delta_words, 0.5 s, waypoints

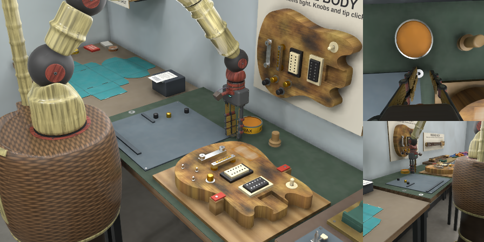R 181 846 1481, 2 100 -2, 57 -3 -82, 36. Base. Camera 1695, -1 47 88, 100 2 0

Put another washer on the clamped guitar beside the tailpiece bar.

R left 5 up 12 away 3 tipnear 1 close 1 B500500500
